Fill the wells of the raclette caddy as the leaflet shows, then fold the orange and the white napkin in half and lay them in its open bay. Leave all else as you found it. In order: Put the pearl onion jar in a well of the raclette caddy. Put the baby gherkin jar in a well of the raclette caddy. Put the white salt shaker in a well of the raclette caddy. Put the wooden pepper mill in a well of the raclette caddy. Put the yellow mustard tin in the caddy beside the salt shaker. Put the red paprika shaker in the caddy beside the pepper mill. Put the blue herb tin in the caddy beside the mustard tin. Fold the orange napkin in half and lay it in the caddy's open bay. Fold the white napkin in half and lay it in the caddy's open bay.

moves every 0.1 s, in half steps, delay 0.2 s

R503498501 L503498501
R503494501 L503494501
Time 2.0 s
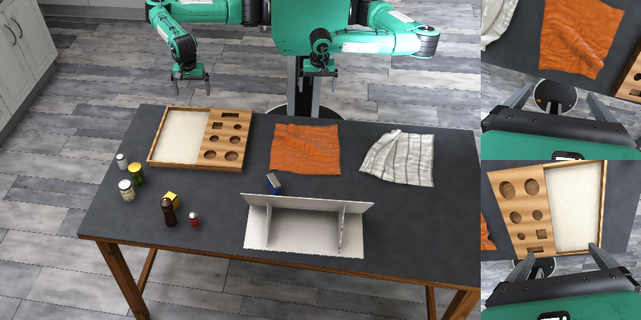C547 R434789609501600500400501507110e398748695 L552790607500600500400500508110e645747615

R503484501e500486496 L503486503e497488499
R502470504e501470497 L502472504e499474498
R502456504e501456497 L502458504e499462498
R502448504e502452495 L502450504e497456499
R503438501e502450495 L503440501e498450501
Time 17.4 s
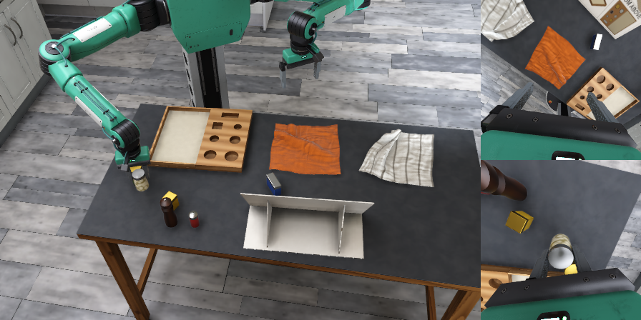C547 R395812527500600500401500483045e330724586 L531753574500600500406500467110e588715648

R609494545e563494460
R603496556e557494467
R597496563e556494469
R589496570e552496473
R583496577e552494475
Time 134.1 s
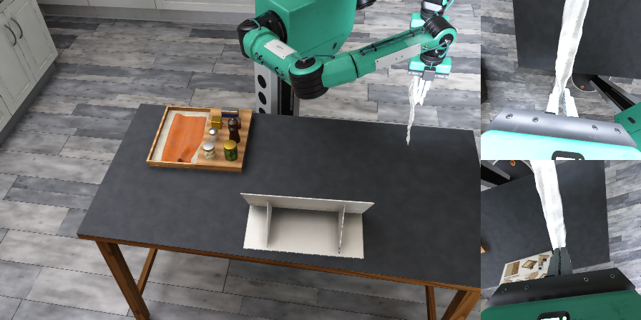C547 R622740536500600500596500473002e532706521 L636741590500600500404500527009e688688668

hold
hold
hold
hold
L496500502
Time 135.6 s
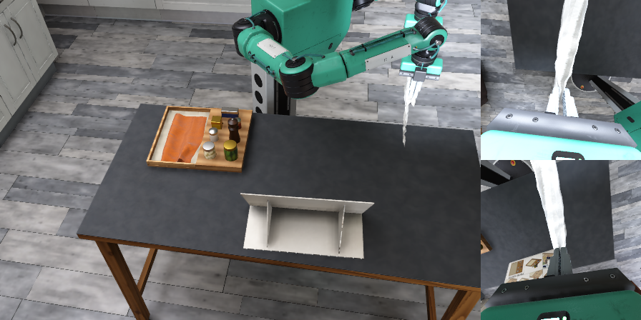C547 R605740535500600500595500469002e518706523 L622741588500600500405500531009e680688664

B459464466
B454461463
B450458460
B447456457
B446454455
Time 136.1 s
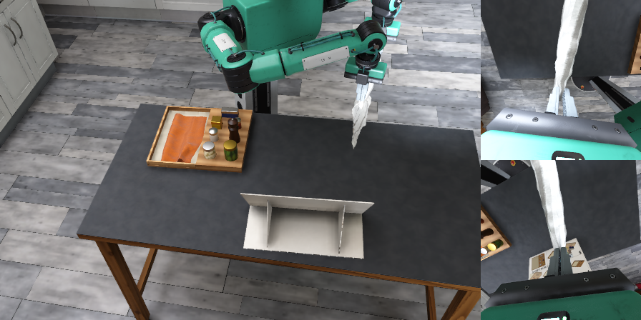C547 R565740535500600500591500458002e473706535 L588741587500600500409500542009e651688655

B445453454
B444453454
B444453455
B446454456
B449456458
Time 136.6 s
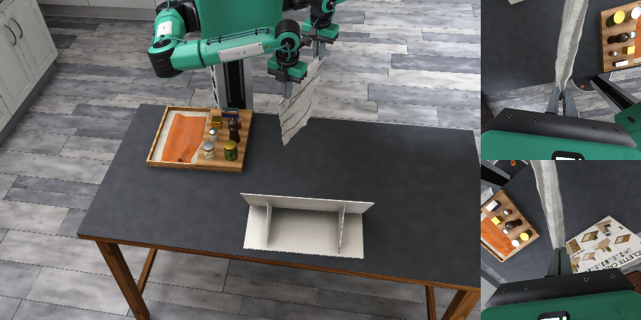C547 R508740544500600500583500444002e418706559 L539741591500600500417500556009e613688648

B452459460
B456463463
B461467467
R503498501 B466471472
B472475477
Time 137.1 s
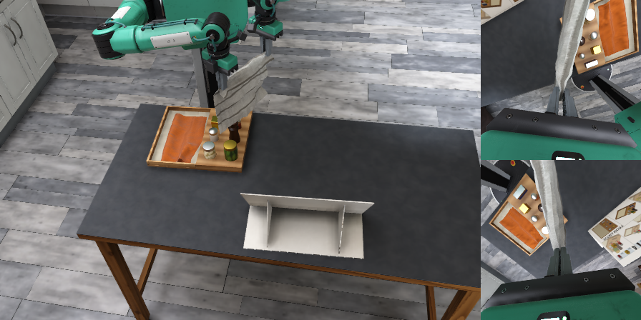C547 R458740561500600500573500432002e375707586 L495741602500600500427501568009e581688647

B479481482
B486487488
B492493493
hold
hold
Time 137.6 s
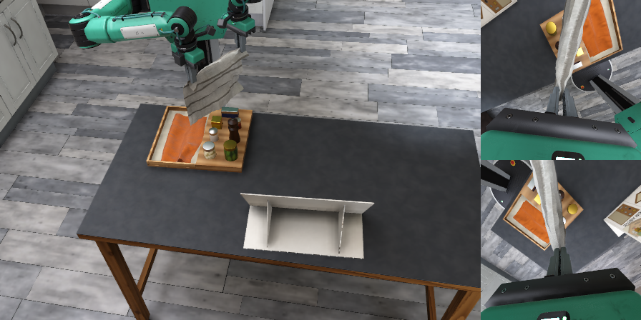C547 R442740567500600500570500429002e358707599 L482741607500600500430501572009e566688648

hold
hold
hold
hold
hold
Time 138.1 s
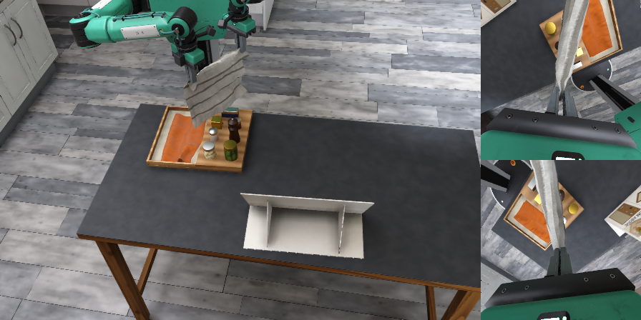C547 R443740567500600500570500428002e358706599 L482741607500600500430500572009e567688648

hold
R496498502500496500500 L492498506500496500500
R494498502500492500500 L483498512500492500500
R491498499500484500500 L468498522500484500500
R488498498500478500500 L455498528500478500500
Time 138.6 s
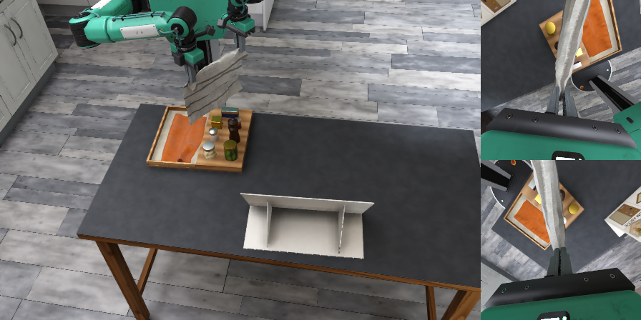C547 R442740567500600500573500431002e357707599 L480741608500600500427500569009e566687647

R488500498500472500500 L446500532500472500500
R490502498500470500500 L442502532500468500500
R493504499500468500500 L440504532500468500500e455466480
R496506500500468500500 L441504530500468500500e450464480
R498508501500468500500 L442506527500468500500e450468480
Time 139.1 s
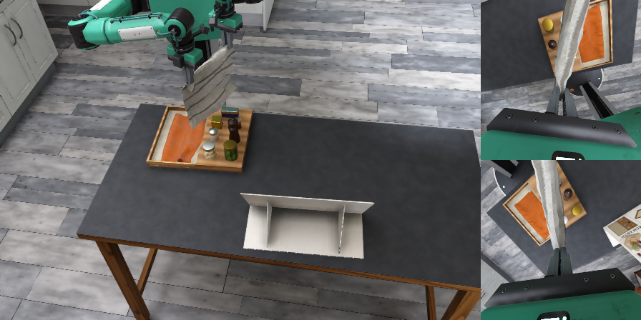C547 R441741566500600500587500450002e356708599 L468742615501600500413501550009e557680643

R501510502500468500500 L443508525500468500500
R503512503498468501500 L444512522501468502500
R504514505498468501500 L445514519501470502500
R493522509500476500500 L447522519500476500500
R480534513499484498500e474520500 L449534518498484501500
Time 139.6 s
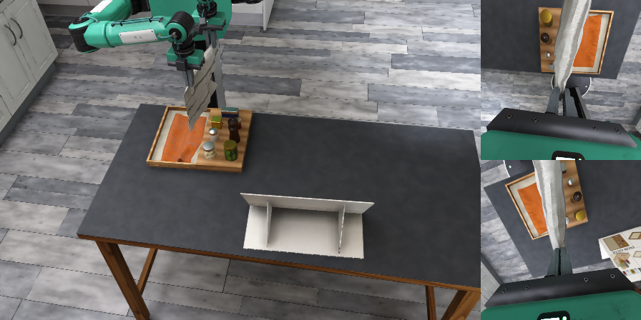C547 R441745566500600500598500479002e357711599 L452745621501600500402501521009e543673638

R471552513499492498500e463528501 L455552517e451500471
R468566512e463536501 L464566513e455510467
R475576508e470544500 L475576508e460520463
R481580506e476544500 L483580505e464530461
R486580504 L486580504500500500500e466532462
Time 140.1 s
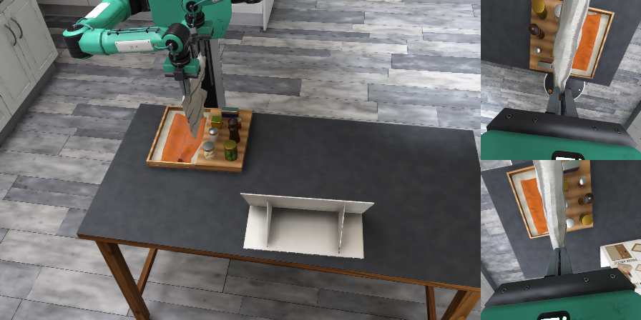C547 R435758569500600500599499484002e348719599 L443760624501600500401501516009e531673630

R485578504 L485578504e464532463
R479572507 L479572507e458532464
R473566507 L473566507e453530466
R464558507500500500500 L464558507e447528468
R456554510 L457552507e442528471
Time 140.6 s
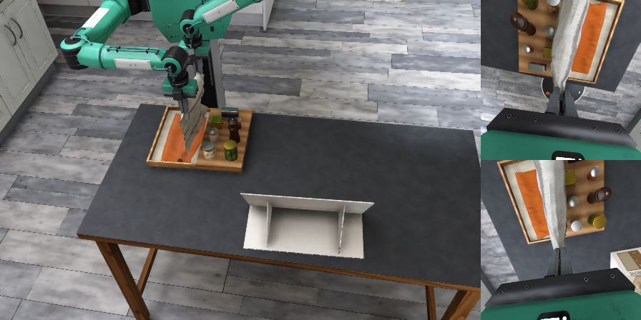C547 R430778569500600500599500484002e342729600 L438780625501600500401501516009e520680621

R450546511 L452546510e438526472
R446544510 L448546511
R444542511 L443544509
R442542512 L441542510
R442540512 L443540509
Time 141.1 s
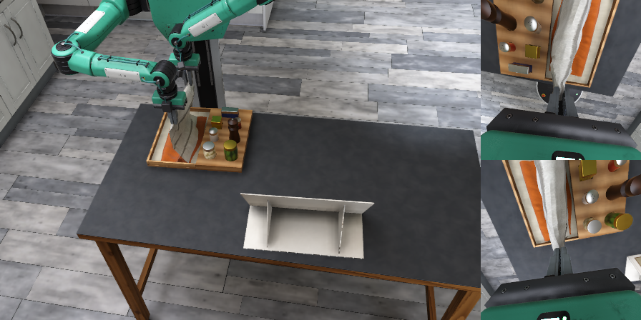C547 R417792571500600500599500484002e330736604 L425793627501600500401501516009e502687614

R442542512 L444540511
R444540511 L444540511e432532490
R444538511 L446540510e434530494
R446538510 L446540510
R450540511 L449540509
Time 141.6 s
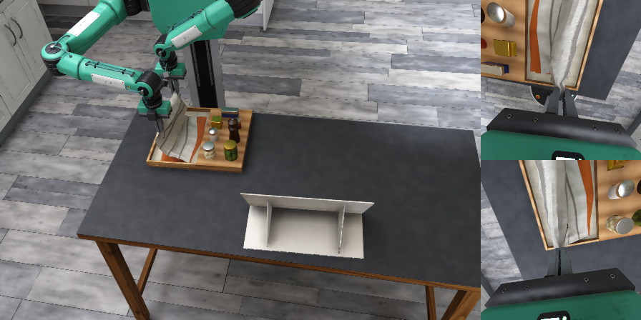C547 R400804574500600500599499484002e317741612 L408805629501600500401501516009e484695611

R460542508 L460540508e463554490
R470540506 L470542506e478566485
R480536504 L480538504e488556488
R486528504 L486528504e493548490
R493516503 L495514504e501532493
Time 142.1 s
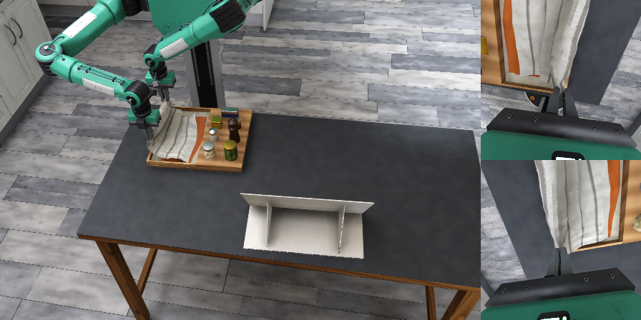C547 R391814575500600500599500484002e310745618 L399815630501600500401501516009e474708609

hold
hold
hold
hold
hold
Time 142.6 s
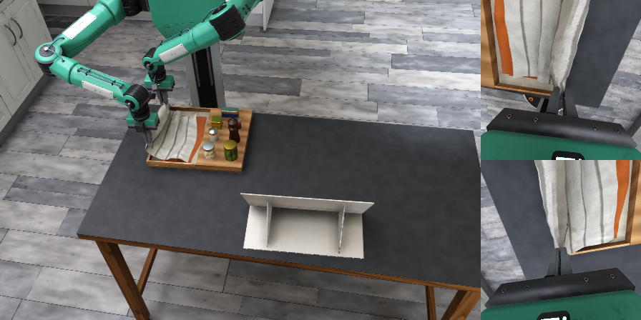C547 R390816575500600500599500484002e309746618 L399817631500600500401500516009e474712608

R503496503 L503498501
L504498500
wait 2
R503498501
hold
R503494503 L501494502
R505486502 L503486501
R505478502 L505476502
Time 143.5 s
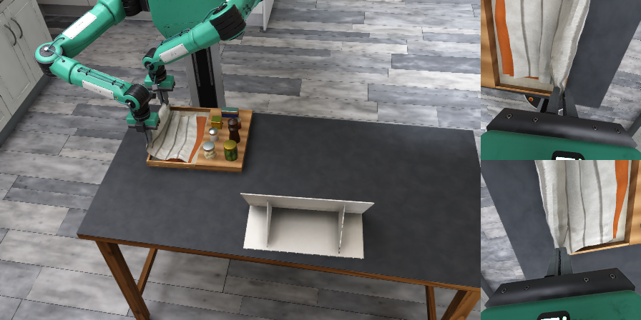C547 R391816575500600500599500484002e309746618 L399817630500600500401501516009e475712608

R507476501 L507468501
R505480502 L505466502
Re503492497 L503470503
L503480503
hold
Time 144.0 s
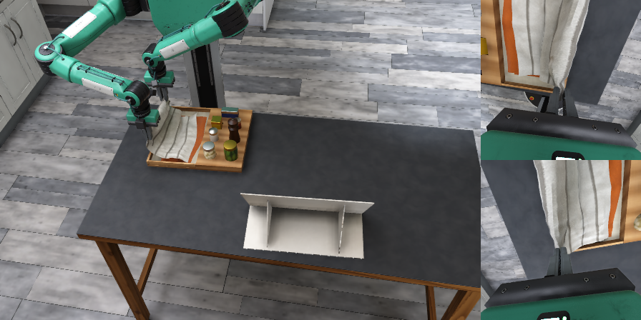C547 R392811575500600500599500484002e310744618 L400810630500600500401500516009e477708608

hold
hold
hold
R503498501 L503500501499500498500
R512504497499498494500 L510506498499500492500
R522510490498498486500 L520512491498498486500
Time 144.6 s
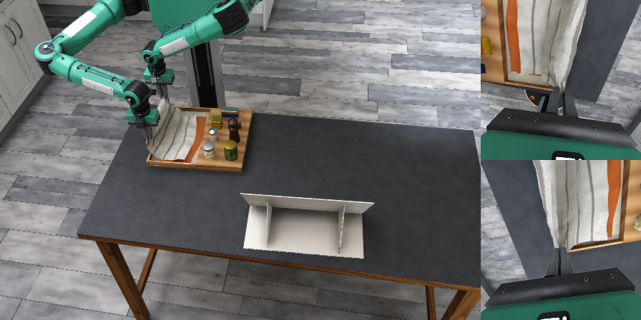C547 R392811575500600500599500484002e310744617 L400809630501600500401501516009e477707608

R535520485498498481500 L535524485497498482500
R549526481498500479500 L547532482498498481500
R558530484496498480500 L555536485498498481500
R561530489496498480500 L558536488497498482500e513538490
R554532494496498480500 L552536495496500480500e510544489
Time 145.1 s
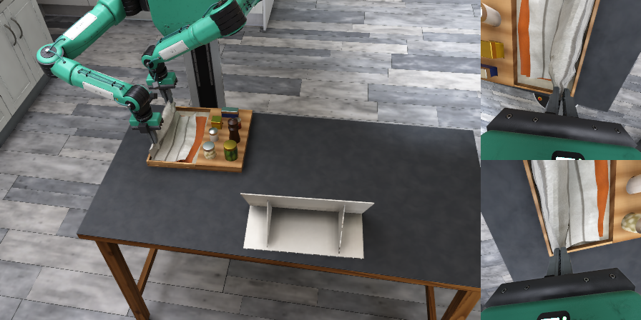C547 R401817571516599498598484485002e312750617 L409815626516599498402516514009e476709608

R549534496497500482500 L547538497498500479500e509548490
R540534498497500482500 L539540499496500480500e499558492
R534536498497498482500 L532542499497498482500e505566491
R523536499497498488500 L522540499e514570492
R513534501 L513540501e518568492
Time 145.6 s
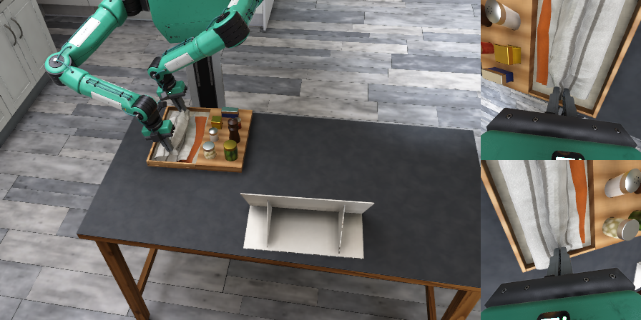C547 R412825569530595496594470487002e316758617 L419825625532595496406532514009e477723606

R505526502499500498500e506510499 L505534502500500500500e514556496
R500522504500500500500 L499526503501500502500e513546499
R494514502501500513500 L494516502501500513500
R496508502502500525500 L497508503502500525500
R501504502503500532500 L501504502503500532500
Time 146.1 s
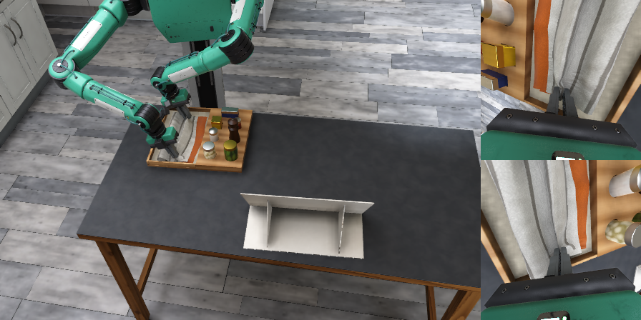C547 R414833569533594496593466487002e318760616 L421834625533594496407534513008e482736605

R501502502503500533500 L501504502503500533500
R498504501503500533500 L499506503503500532500
R498506501504500529500 L499508503504500529500
R501504502502500519500 L501506502502500519500
hold
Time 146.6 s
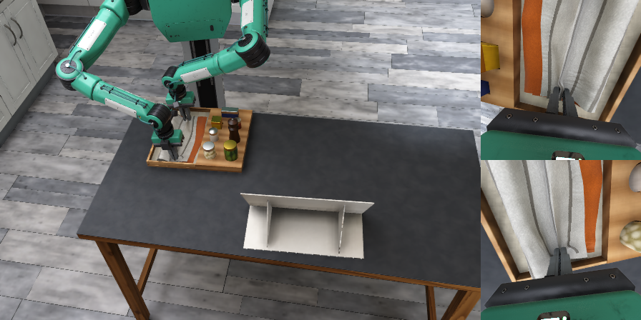C547 R414835569507600499599493487002e330757608 L420835625507600499401507513009e498739604

hold
hold
R503502501 L503502503
R505502502500500500510 L507504501500500500507
R507502501500500500506 L509504501
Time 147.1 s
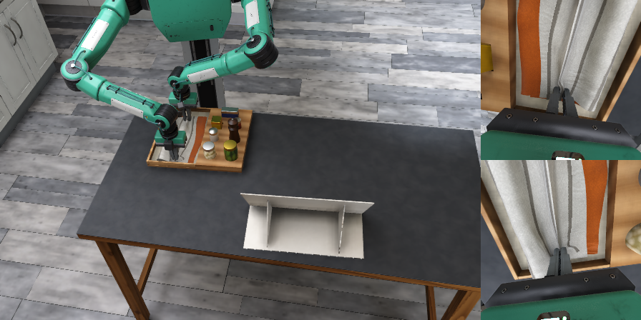C547 R414835569501600499599499487002e332757607 L420836625501600499401501513009e501739604

R509502501 L512502502501500497510
R511502500502500499507 L512504502
R512502502502500499514 L511504500499500498497
R510502502 L511504500
R510502502499500498506 L513504501499500498508
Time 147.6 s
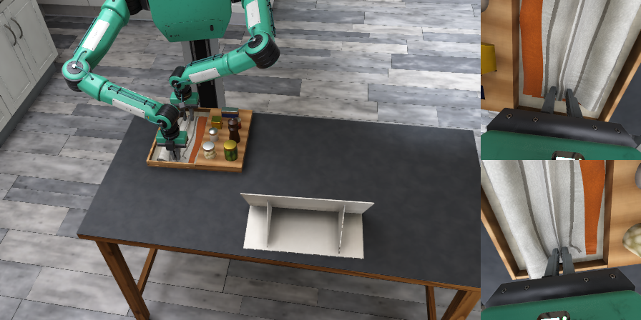C547 R415835569501600500599499487020e334757607 L422836624501600500401501513018e503739604

R509502501 L513504501
R509502501500500500507 L512504502500500500507
R512502502 L511504500
R512502502500500500507 L511504500499500498506e502496499
R510502502 L512502502e502496499
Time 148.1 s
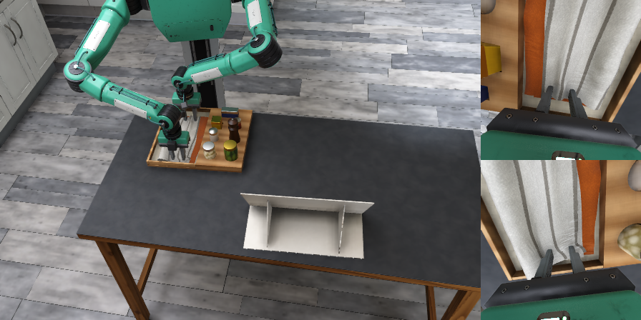C547 R417835568500600500599500487032e335757606 L424836624500600500401500513033e505739604

R509502501499500498507 L512502502501500497507e500496500
R509502501 L511504500e506496499
R510502502500500500506 L511504500499500498506e504500500
hold
L505502502
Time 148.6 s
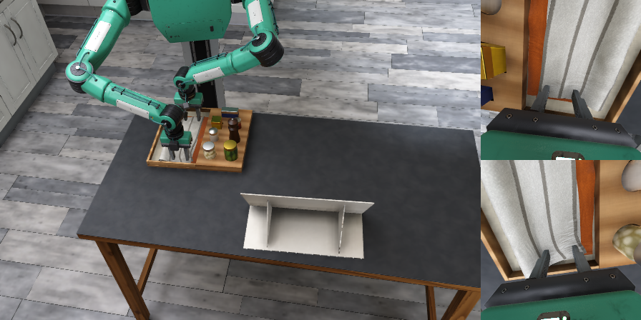C547 R419835568501600499599499487051e337758605 L426836624501600500401501514051e506738604

R501492502 L503492501
R501478502 L503480501
R503454501 L503454501
R502432504e491466495 L501432502
R502416504e492456492 L501416502
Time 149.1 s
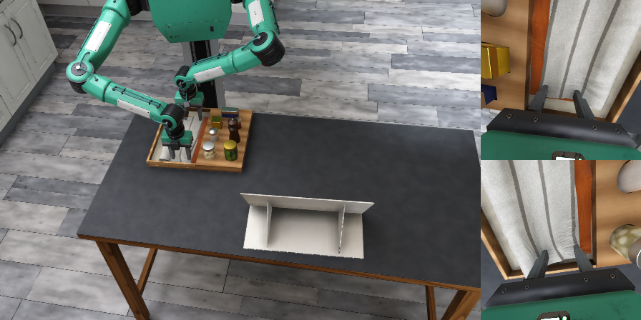C547 R420831568500600500599499487052e336756605 L427831624501600500401501513052e507735604

R501408502502500499540e492452492 L499410503500500500540
R503406501502500499540 L501408502500500500540
R503406501500500500540 L501408502501500502540e517442508
R501408502501500502531 L501408502501500502537
R501408502 L499408503
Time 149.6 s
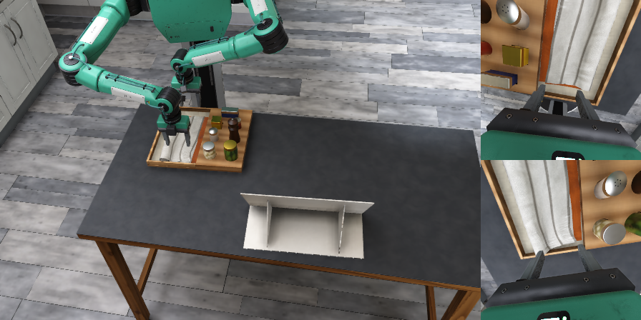C547 R420810568501600500599499487090e334744604 L427811624501600499401501514084e511720605

R502414504 L502414504
R501422502 L501424502
R501444502 L501444502
R501466502 L501464502501500502500
R501484502 L501484502
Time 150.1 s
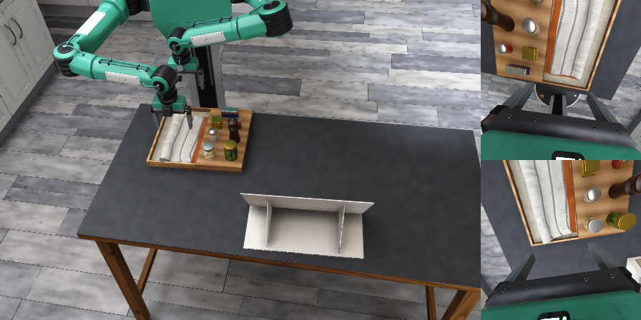C547 R420788568500600500599500487110e333735603 L426788624500600500401500514110e515708608

hold
hold
R501498502
hold
hold
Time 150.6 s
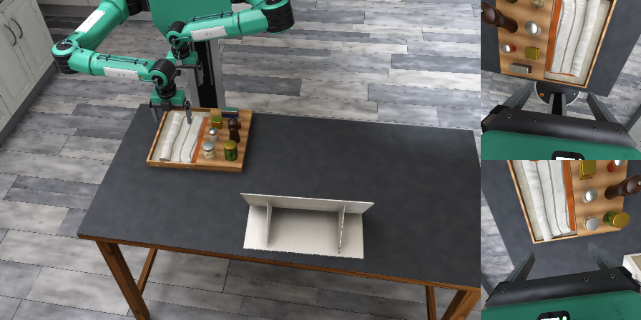C547 R420786568500600500599500487110e333734603 L426786624500600500401500514110e516708608

hold
L501498502
hold
hold
hold
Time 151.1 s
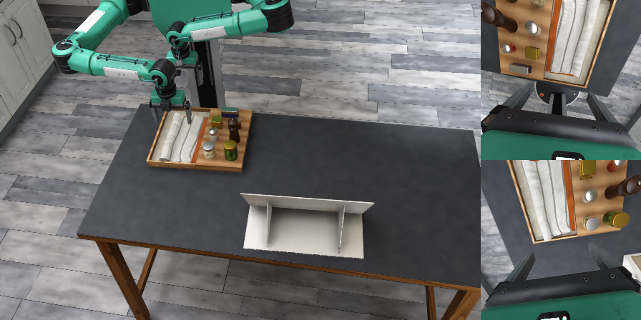C547 R420786568500600500599500487110e333734603 L426786624500600500401500514110e516708608

done
